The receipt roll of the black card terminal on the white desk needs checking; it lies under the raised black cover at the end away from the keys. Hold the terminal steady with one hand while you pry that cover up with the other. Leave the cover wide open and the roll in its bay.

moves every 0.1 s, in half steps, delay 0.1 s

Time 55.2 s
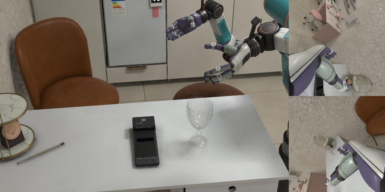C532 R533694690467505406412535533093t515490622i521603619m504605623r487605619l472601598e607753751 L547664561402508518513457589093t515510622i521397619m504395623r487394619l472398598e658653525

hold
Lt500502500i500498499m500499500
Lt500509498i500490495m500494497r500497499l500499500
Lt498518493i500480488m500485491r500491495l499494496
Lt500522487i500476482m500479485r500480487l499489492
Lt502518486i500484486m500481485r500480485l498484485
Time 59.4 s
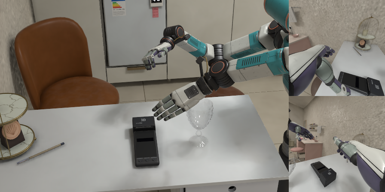C532 R509721646499571429430449450000t565596580i523589610m505593616r486587611l467577596e583748730 L515713568456580540577510563093t515520617i521386613m504384617r487384613l472388591e628648534

R468552433533472539500 L453578513467530481500e422534515
R470554435533472539500 L459570512471528482500e430536515
R470556435533470539500 L461566511474526485500e436538516
R472558435533470541500 L463564511474524487500e440542517
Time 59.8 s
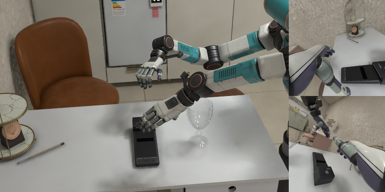C532 R502733632490585448460449424000t565596580i523589610m505593616r486587611l467577596e574743718 L505731570477593527591511541093t515520617i521386613m504384617r487384613l472388591e610655537

R473562440535470541500 L465566512472524484500e440552515
R475564442535472539500 L463570511471526484500e438564514
R477558449530474536500 L466570510471528484500e444562518
R482552458526476532500 L472564509474524487500e450548525
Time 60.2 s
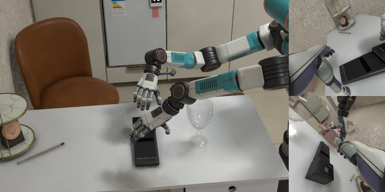C532 R495748619473591467493464407000t565596580i523589610m505593616r486587611l467577596e568738705 L498746572492599509598506520093t515520617i521386613m504384617r487384613l472388591e597666541

R488540469520482524500 L480546508480520490500e460530529
R494526480513488517500 L487530506485514493500
R496516491508494510500 L491518502493508497500
R501504494503498505500 L498508500496502499500
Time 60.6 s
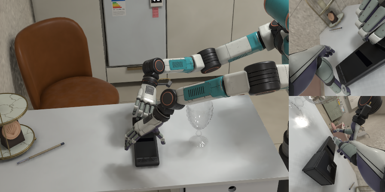C532 R492756613462589476509478403000t565596580i523589610m505593616r486587611l467577596e567736696 L493756573500600495600500506093t515520617i521386613m504384617r487384613l472388591e588674547

R503498496
L502496500
hold
hold
R502498502
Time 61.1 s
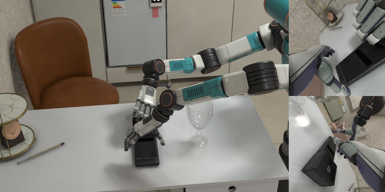C532 R492756613461589476510479403000t565596580i523589610m505593616r486587611l467577596e566736696 L493757573500600494600500506093t515520617i521386613m504384617r487384613l472388591e587674548

R501498504 L500496502
hold
hold
hold
R502506498 L503526496t500498501i500503502m500503502r500502501l500502502
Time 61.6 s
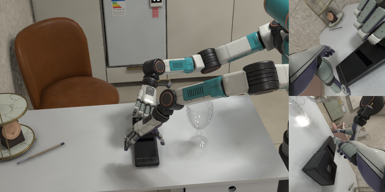C532 R492756613461589476510479403000t565596580i523589610m505593616r486587611l467577596e566736696 L493756573500600495600500506093t515520617i521386613m504384617r487384613l472388591e587674548

R504514499 L505550495t500495503i500507504m500506504r500506504l500505504
R502520500 L505556495t500491504i500510505m500509505r500509505l500508506
R501520504 L503544496t500490504i500510505m500510504r500510505l500509506
R501518506 L500530498i500510504m500511502r500511503l500509505
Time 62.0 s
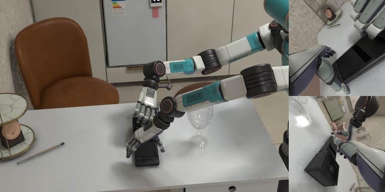C532 R492759613461589476510479403000t565596580i523589610m505593616r486587611l467577596e567737696 L494765572500600495600500506093t515516619i521392617m504390620r488389616l471393595e585678548

R499518504 L500518500i500509503m500511501r500510502l500508505e496516497
R499516504 L500508500t500496500i500508502m500506500
R502512502 Lt500508496m500506500r500505500
R502506502 Lt500497501i500496499m500502501r500502500
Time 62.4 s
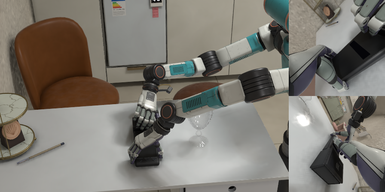C532 R492764614461589476510479403000t565596580i523589610m505593616r486587611l467577596e568740697 L494770572500600495600500506092t515509621i521402621m504403623r488401620l471403601e584681548

R502504502 Lt501480503i500503501m500505501
Lt501463503i499511502m500509500
Lt502463501i499516503m500511500
Lt502462499i499520503m500518499r500506501l501501500
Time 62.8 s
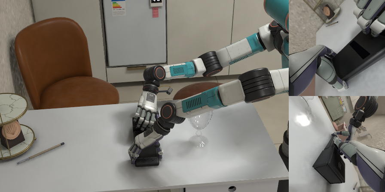C532 R492765614461589476510479403000t565596580i523589610m505593616r486587611l467577596e568740697 L494770572500600495600500506089t514506622i521401621m504404623r488403620l471404602e584681548

Lt502461499i500520503r500507501l501503501
R500498500 Lm500517499l500504502
L502500500500500500500
Ll500501501
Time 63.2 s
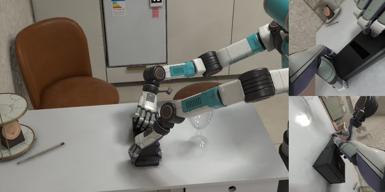C532 R492765614461589476510479403000t565596580i523589610m505593616r486587611l467577596e568740697 L494770572500600495600500506087t515506622i521403621m504405623r487404620l472407603e584681548

R500498498 L500500500
R500498500
L498500502
hold
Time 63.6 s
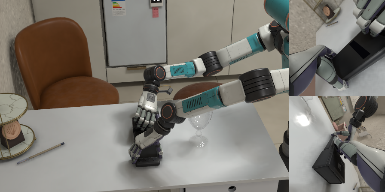C532 R492764614461589476510479403000t565596580i523589610m505593616r486587611l467577596e568740697 L494770572501600495600500506087t515506622i521403621m504405623r487405620l472408603e585681548

R500500500
R499502504500498500500 L502500498
R497504514500496500500
R496502520
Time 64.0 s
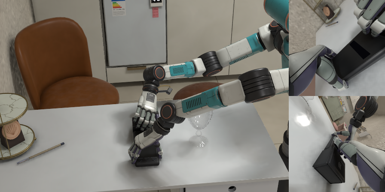C532 R492765615461589476511479403000t565596580i523589610m505593616r486587611l467577596e568740697 L494770572500600495600500506087t515506622i521403621m504405623r487405620l472408603e584681548

R499500516
R500492510
R500486508i500498500 Lt500460499
R498478508i500497500 L500500500
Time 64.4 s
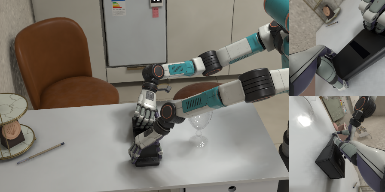C532 R491764618462589476512479403000t565596580i524592610m505593616r486587611l467577596e568740698 L494770572501600495600500506087t515506622i521403621m504405623r487405620l472408603e584681548

R500472508i500495500
R500468512
R499466518i499494499 Lt499460499
R499466526i499493499
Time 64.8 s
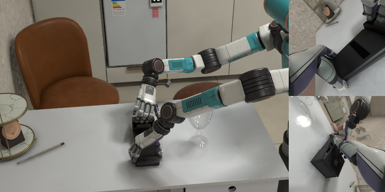C532 R491758619461589476512479403000t565596580i524592610m505593616r486587611l467577596e567738700 L494770572501600495600500506087t515506622i521403621m504405623r487405620l472408603e584681548

R498468532
R497476538i500493500
R496486542i501493500
R496492540i501498500 Lt498461498
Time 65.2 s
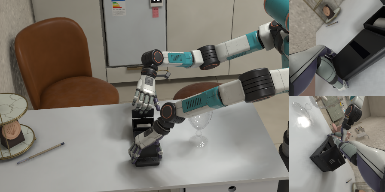C532 R491752627461589476511479403000t565596580i523586609m505593616r486587611l467577596e567736704 L494770572501600495600500506087t515507622i521403621m504405623r487405620l472408603e584681548

R499496535i500502500
R498500530i500504501
R498500522
R499500514
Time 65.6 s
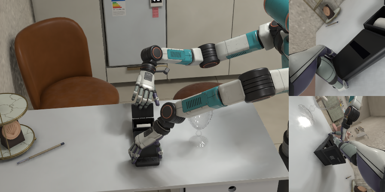C532 R490751634462589476512479403000t565596580i523588610m505593616r486587611l467577596e568736709 L494770572500600495600500506087t515507622i521403621m504406623r487405620l472408603e584681548

hold
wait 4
R500500500
hold
R500500500
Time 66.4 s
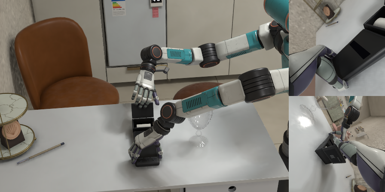C532 R490752635462589476512479403000t565596580i523589610m505593616r486587611l467577596e568736710 L494770572500600495600500506087t515507622i521403621m504406623r487405620l472408603e584681548

Lt497461498m501515499
hold
R500498498 Lt497471501i500514503m501512500r501504500
R500492490 Lt499490501i500505501m500504500r500501500
R503482482 Lt501500500i500499500m499500500r500499500
R508464491 Lt500501500m500499500l500499500
R513450507 Li500499500r500499500
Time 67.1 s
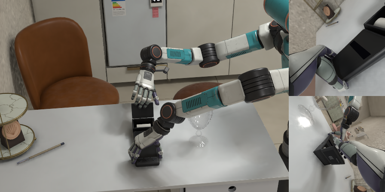C532 R490750633462589476512478403000t565596580i523589610m505593616r486587611l467577596e567735709 L494770572500600495600500506090t515508622i521403621m504405623r488405620l472408603e584681548

R523434519 L502496500i500499500m500499500r500498500l500498499
R534424525 L502490502t500502499i500498499m500497500r500497500l500497499
R543424531 L506466501t500507497i500493497m500490500r500496501l500493497
R548432534 L510440500t498510495i500487494m500486496r500488497l500489494
